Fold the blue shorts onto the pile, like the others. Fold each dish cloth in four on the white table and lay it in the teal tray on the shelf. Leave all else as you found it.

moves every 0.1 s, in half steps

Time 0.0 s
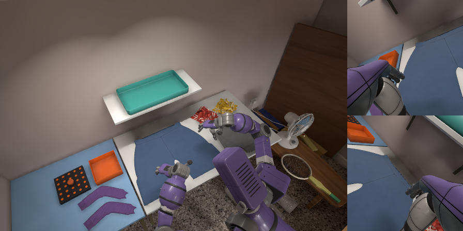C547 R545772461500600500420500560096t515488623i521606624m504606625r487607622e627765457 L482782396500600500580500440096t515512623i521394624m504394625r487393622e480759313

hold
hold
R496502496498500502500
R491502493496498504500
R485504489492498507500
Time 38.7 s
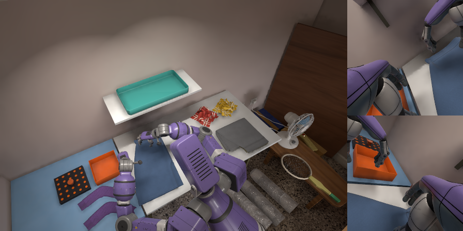C547 R442800464483598504405483524057t515511625i521582625m504583625r488583621e541786470 L415799431493598516543517411057t515489624i521417625m504418625r488417622e430791335

L500500500
B500500499
B501504493
B503510480
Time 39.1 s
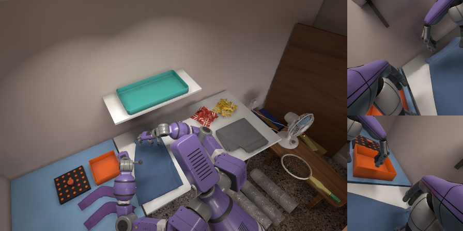C547 R442800464483599504405483524057t515511625i521582625m504583625r488583621e542786470 L415799431492598516542518411057t515489624i521417625m504418625r488417622e430791336

B505518465
B507525453
B509530445
B511532439
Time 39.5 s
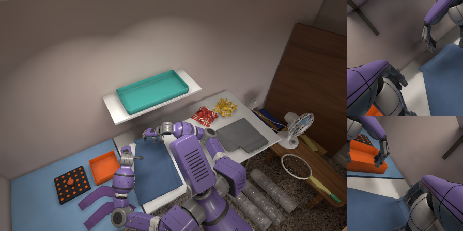C547 R450799472484598506408483536057t515511625i521582625m504583625r488583621e549786465 L419799443494598517530517406057t515489624i521417625m504418625r488417622e421791346

B512534435
B511532438
B510530442
B508525452
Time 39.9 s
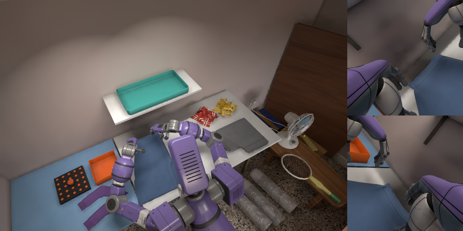C547 R462800482485598509417483552057t515511625i521582625m504583625r488583621e559786457 L426799459498598517513517402057t515489624i521417625m504418625r488417622e411791363

B506519463
B503511478
hold
hold
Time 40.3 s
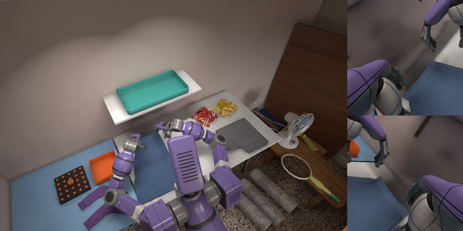C547 R468800485486599510421483558057t515511625i521582625m504583625r488583621e562786453 L430799465499598517506517402057t515489624i521417625m504418625r488417622e408791371

hold
hold
hold
R485502521498502496500 L492502525496500500500
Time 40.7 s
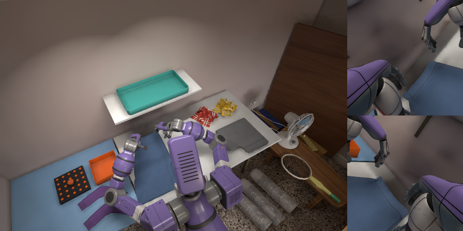C547 R468800485486599510421483558057t515511625i521582625m504583625r488583621e562786454 L430799465499598517506517402057t515489624i521417625m504418625r488417622e408791370

R471506542493502492500 L486506551490498499500
R466510551493502490500 L482512561488498499500
R467514548493504492500 L484514559490498499500
R471516542495504492500 L486516551490498501500
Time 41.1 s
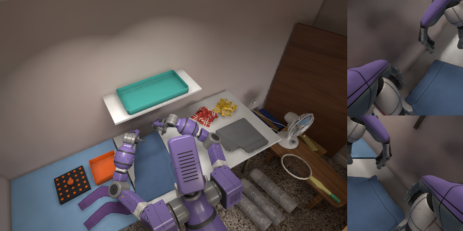C547 R462802494492600505421490561057t515511625i521582625m504583625r488583621e551783454 L427802476500600510507510401057t515489624i521417625m504418625r488417622e414787380

R473522538495504492500 L487520547490496501500
R475524536495504490500 L487524545490496501500
R476528534493504490500 L489528541490498499500
R478526528493504492500 L490528535490498501500
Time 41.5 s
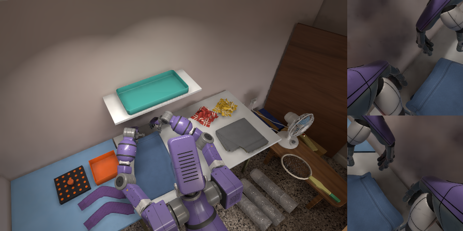C547 R457807502499600500422499563057t515511625i521582625m504583625r488583621e539780452 L424806484501600501509501400057t515489624i521417625m504418625r488417622e422783389

R480530526495504492500 L492532531490498501500
R483534521 L492534527494498500500
R485540519500502498500 L494540523
R489546515 L495544518
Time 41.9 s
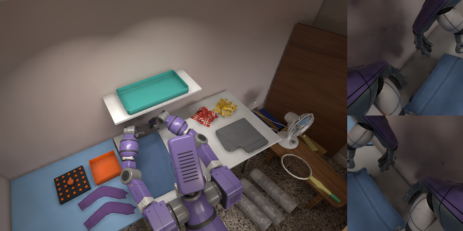C547 R453814506503600497424504564057t515511625i521582625m504583625r488583621e530779449 L423814490501600496510496401057t515489624i521417625m504418625r488417622e430781395

R491550509 L497550514
R496552504 L499552508
R498548502 L500548502
R500528502 L500528500
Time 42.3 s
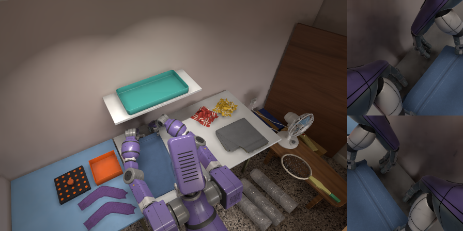C547 R452823507503600497424504564057t515511625i521582625m504583625r488583621e528783448 L423823492501600496510496401057t515489624i521417625m504418625r488417622e432784396

R500514500
L498506500
Rt499500500
hold
Rt499504500i500497500m500498500r500497500 Lt500497500i500503500m500502500r500503500
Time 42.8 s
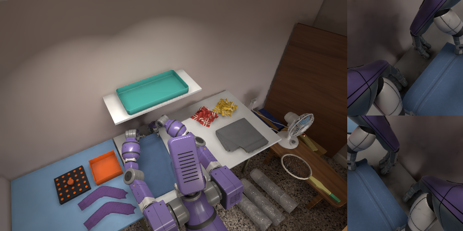C547 R452825507503600498424504564058t516510624i521582625m504583625r488583621e527783448 L423825492501600497510497401056t515489624i521417625m504418625r488417622e432785396

R502508502t499506500i500495500m500495500r500495500 L500504500t500495500i500505500m500505500r500505500
R504506500i500495500 L500504498r500505500
R504506500i500495500m500495500r500495500 L500504496t500495500i500505500m500505500r500505500
R504506500t500505500i500495500m500495500r500495500 Lt500495500i500505500m500504500r500505500
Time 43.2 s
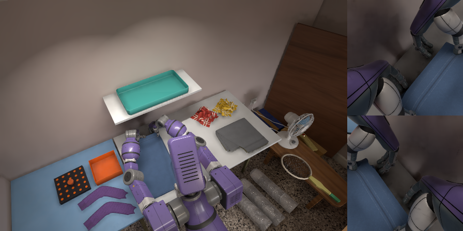C547 R452824507503600498424504564049t515513624i521576625m504577625r488577621e528784448 L423825491500600497510497401047t515486624i521423625m504423625r488423622e432786396

R504506500i500495500m500495500 L500504498m500504500r500505500
R504506500t500505500i500495500m500495500r500496500 L500504498t500496500i500504500m500504500r500505500
R502506498t499505500i500495500m500496500r500496500 L500504496t501495500i500504500m500504500r500505500
R504508498t499505500i500495500m500496500r500496500 L500504496m500504500r500506500
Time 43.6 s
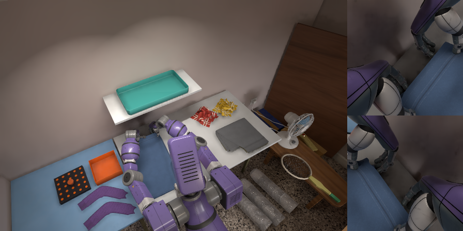C547 R453824506503600498424504564040t515516624i521570625m504571625r488572621e530784448 L423825490500600497510497401040t515483624i521428625m504428625r488429622e431786395

R504508498t500505500i500495500m500496500r500496500 L502504496t500495500i500504500m500504500r500506500
R504508498t500506500i500495500m500496500r500496500 Lt500495500i500504500m500504500r500506500
R504508498t500506500i500495500m500496500r500496500 L500504496t501495500m500504500r500506500
Rt500506500i500495500m500496500r500496500 L500504496t501495500i500504500m500504500r500506500
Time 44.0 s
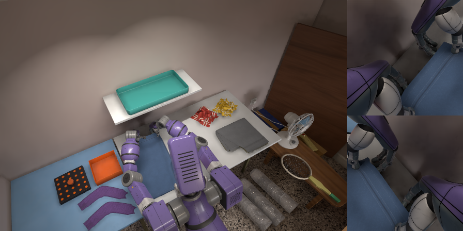C547 R454824505503600498424503564031t515520625i521564625m504566625r488567621e531785449 L423825489500600497510497401032t514479624i521432625m504433625r488437622e430787394

R504508498t500506500i500495500m500496500r500496500 L500506496t501495500i500504500m500504500r500506500
Rt500507500i500495500m500496500r500496500 L502506498t501495500i500504500m500504500r500506500
R504508498t500507500i500495500m500496500r500496500 L502506496t501494500i500504500m500505500r500506500
Rt500507500i500494500m500496500r500496500e510500503 Lt501494500i500504500m500505500r500506500
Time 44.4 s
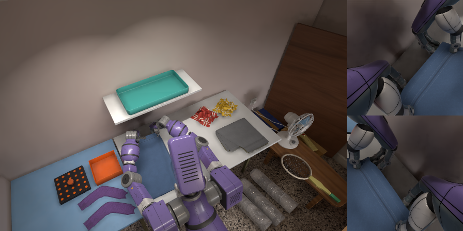C547 R454824505503600498424504564022t514523625i521558626m504562625r488562621e532786449 L423825489500600497510497401024t514476624i521436625m504437625r488444622e429788393

R502508498t500508499i500494500m500495500r500496500 L500506496t501494500i500505500m500505500r500506500
R504510500t501503499i500494499m500495500r500496500 Lt501493500i500505500m500505500r500506499
R504510498i500493499m500495500r500496500 L500506496t501493500i500505500m500505500r500506499
Ri500494499m500495500r500496500 L502506496t501492500i500506500m500506500
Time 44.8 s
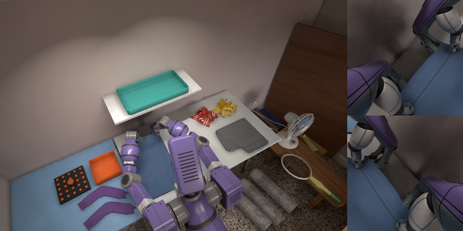C547 R455824504503600498424503564013t515526624i521552626m504556625r488557621e534785450 L424824488500600497510497401016t514472625i521440626m504442626r487451621e428788392

R504508498i500495499m500495500r500496500 L500508496t501491500i500506500m500506500r500503500
R504508498i500495499m500495500r500496500 L500508496t501491499i500507499m500507499
Rm500495500r500496500 Lt501496499i500508499m500507499
Rm500495500r500495500 Li500507499m500507499
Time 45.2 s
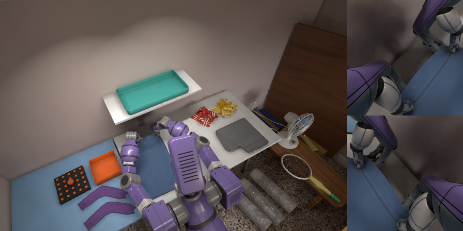C547 R455824504502600498424503564008t515527624i522550626m504551625r488554622e535786450 L424824487500600497510497401008t514469626i521446626m504447626r487453622e427789392

Rt501508499i499496498m500499499r500493500 Li500506499m500507499
Rt502523494i498487495m500495497 Lt501488497i499505498m501504498
Rt504536486i497480490m500491495 Lt503473491i498513494m501507495
Rt504537483i496479489m501490495 Lt505460482i497520490m502511493
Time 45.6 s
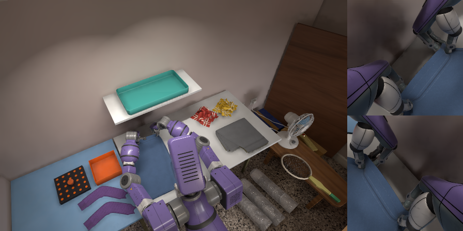C547 R455824504502600498424503564000t516534623i523546624m504547624r487548622e535786450 L424824487500600497510497401003t515467625i521449625m504449626r487453622e427789392

Rt504535483m501490495 Lt505458479i498523489m501513493
Rt504535482i496479488m502491495 Li498523488
hold
Rm500489494 Li497523488m497514492
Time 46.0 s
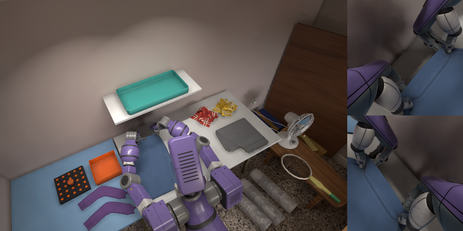C547 R455825504502600498424503564000t516536623i522547625m505546624r488547622e535786450 L424824487500600497510497401001t516465625i522449626m508448627r487453622e427789392

hold
R504498498502500500500t504535482 L502500496500500500500t505460479
R507480491504500502500 L505480490502500502500m499515492e481496485
R509462485506500504500i496478488 L507462483506500504500
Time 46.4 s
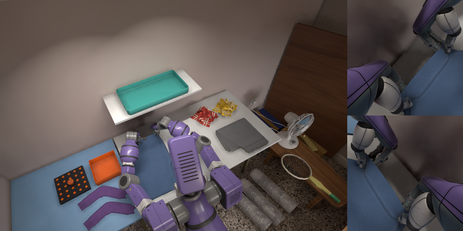C547 R455823503502600499424502564000t516537623i522547625m504545624r488547622e537786451 L424823487500600498510498401001t515464625i521449626m505448626r487453622e425789390

R509452481508500505500 L509452481508500505500t505460479
R511450481508500505500 L509454479508500505500i497525488
R513454481508500503500 L511454479508500503500
R513456479508500503500 L511454479508500503500
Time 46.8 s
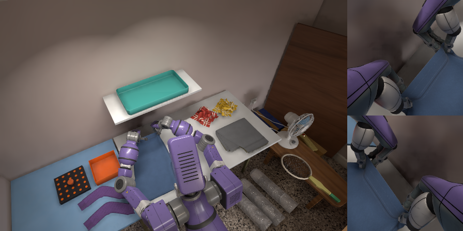C547 R458812499498600506424495564000t516537623i522547625m504545624r488547622e543785452 L426812482496600505510506401000t515465625i522449626m504449626r487453622e420789386

R510456477508500503500 L510456477508500503500t505459478m501515492
R512456477508500505500 L512456475508500503500
R512456475508500505500 L512458473506500504500
R514458475506500504500e526486504 L514458475506500504500t505458478i496525487
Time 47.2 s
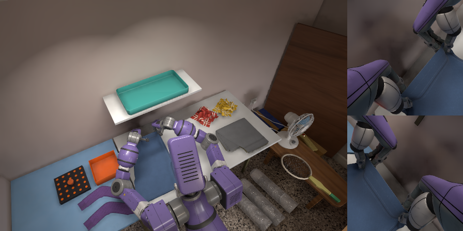C547 R460803494495599513424488564000t516537623i522547625m504545624r488547622e549784453 L429803477493599511510512401000t515465625i522449626m504450626r487453622e416788382

R514460473506500504500e524482504 L514458475508500503500
R516460471508500503500 L514458471508500505500
R516462471508500503500 L516464469506500506500
R516464469506500504500 L516466469506500504500
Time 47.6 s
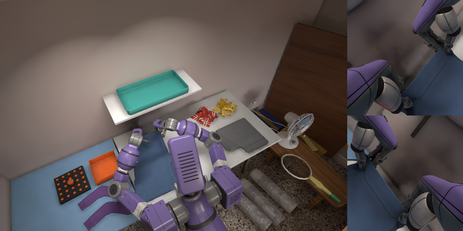C547 R463795489492598518424482563000t516537623i522547625m504545624r488547622e554781454 L432795472489598516509517402000t515464625i522449626m504450627r487453622e413787379

R518468469506500504500 L516468469508500503500e483490481
R518468467508500505500 L518468467508500503500
R519470464508500505500 L519468464508500503500
R519472463508500503500 L519472463508500503500
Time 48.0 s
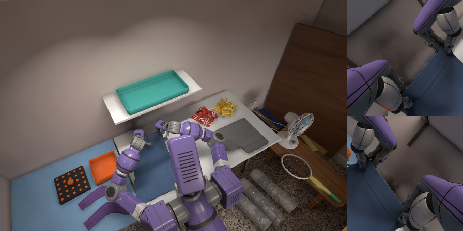C547 R466789482489596524425476562000t516537623i522547625m504545624r488547622e559780454 L435789466487597523509524403000t515464625i522449626m504450627r487453622e410785375

R521474460508500503500 L519474461508500505500
R521474458508500503500 L521474460508500505500
R523476458508500503500 L523476458506500504500
R520482466506500504500 L519482464504500504500
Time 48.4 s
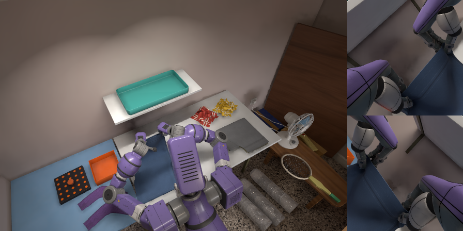C547 R471783473486594531426469560000t516537623i522547625m504545624r488547622e563779454 L440783456483594529508531405000t515464625i522449626m504450627r487453622e408785372

R511490481 L509490481502500502500
L502498496
L500500500
hold
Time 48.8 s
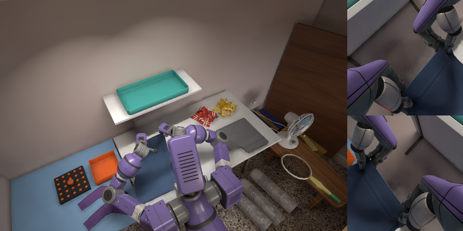C547 R472782471485594531426469560000t516537623i522547625m504545624r488547622e564779454 L441782455483594530508531405000t515464625i522449626m504450627r487453622e407784371

hold
hold
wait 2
R500500500
B499500500
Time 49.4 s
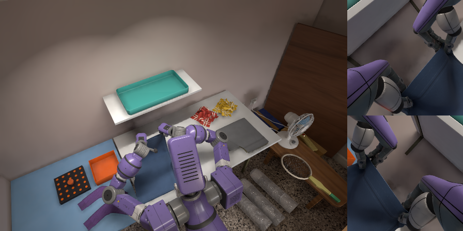C547 R472782471485594531426469560000t516537623i522547625m504545624r488547622e564779454 L441782455483594530508531405000t515464625i522449626m504450627r487453622e407784371

B493500500
B481500500
B467500500
B454500500
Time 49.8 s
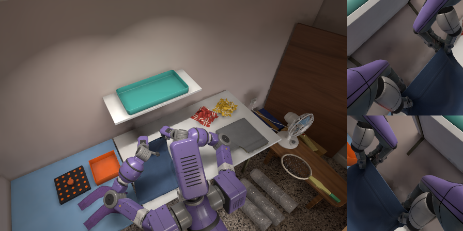C547 R475783466485594531426469560000t516537623i522547625m504545624r488547622e567779448 L444782449483594529508531405000t515464625i522449626m504450627r487453622e411784365

B444500500
B437501500
B435501500
B437501500
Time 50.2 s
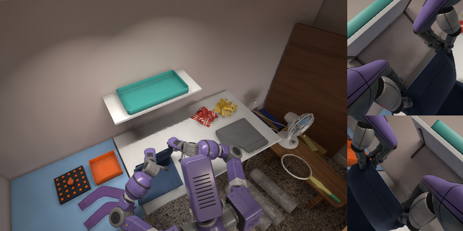C547 R489782440485594531426468560000t516537623i522547625m504545624r488547622e579779426 L458782423483594530508531405000t515464625i522449626m504450627r487453622e422784343

B442500500
B449500500
B459500500
B471500500
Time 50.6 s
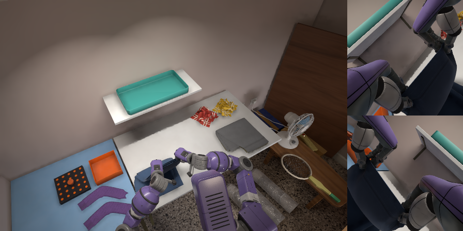C547 R499782422485594531426468560000t516537623i522547625m504545624r488547622e589779406 L467782405483594530508532405000t515464625i522449626m504450627r487453622e433784323

B485500500
hold
hold
hold
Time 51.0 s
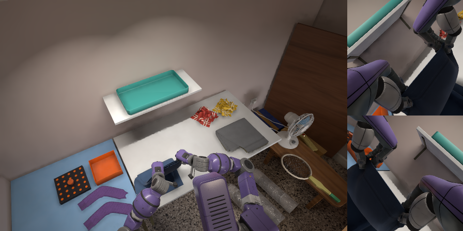C547 R499782421485594531426469560000t516537623i522547625m504545624r488547622e591779403 L468782404483594529508531405000t515464625i522449626m504450627r487453622e435784320

hold
hold
hold
hold
R502502498 L500502498
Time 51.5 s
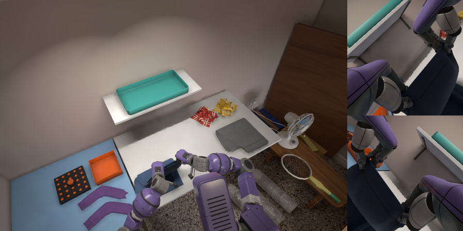C547 R499782420485594531426469560000t516537623i522547625m504545624r488547622e591779403 L468782404483594530508531405000t515464625i522449626m504450627r487453622e434784320

R505514492 L505514492
R509528483502500502500 L509528483502500502500
R511536479504500502500 L511536479504500502500
R511536479504500502500 L511536479504500502500
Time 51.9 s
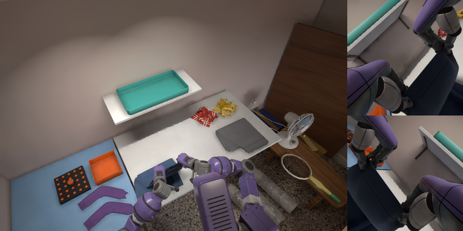C547 R501788417484593533427467559000t516537623i522547625m504545624r488547622e593782403 L470788400482593532508533406000t515464625i522449626m504450627r487453622e434788317

R511536479 L511536479502500502500
R511536479502500502500 L513536479502500502500
R511536479504500502500 L511536479502500502500
R513536479 L510536477502500502500
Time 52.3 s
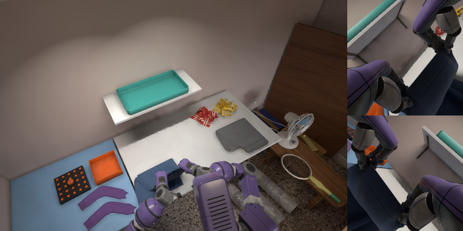C547 R503795413483592535427464558000t516537623i522547625m504545624r488547622e597787401 L472795396481592533507535407000t515464625i522449626m504450627r487453622e433793313

R513534479502500500500 L510536477
R511536479 L513536479502500500500
R511536479502500500500 L511534479502500500500
R511536479e520516495 L511534479
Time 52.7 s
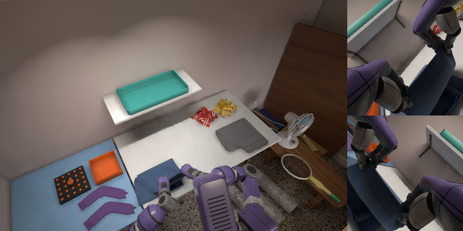C547 R506803408483592536427463558000t516537623i522547625m504545624r488547622e600791400 L475803392480592535507537407000t515464625i522449626m504450627r487453622e433798309

R511536479500500502500 L511536479502500502500
R511532481 L511534481
R507522485500500500500 L507522487
hold
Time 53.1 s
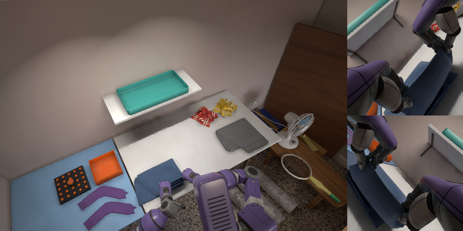C547 R507808405482591536427463558000t516537623i522547625m504545624r488547622e602794398 L476808389480591536507538408000t515464625i522449626m504450627r487453622e433802305

L500500498
hold
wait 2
L498500502
Le496492498
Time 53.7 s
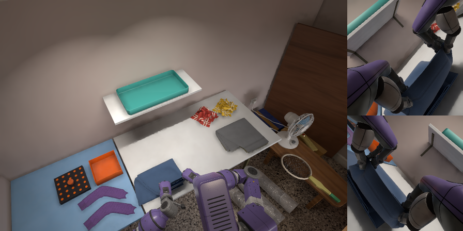C547 R507808405482591536427463558000t516537623i522547625m504545624r488547622e602795398 L476808389480591535507537407000t515464625i522449626m504450627r487453622e433802305

R498500502
hold
R500500500
hold
R502506496 L502506496
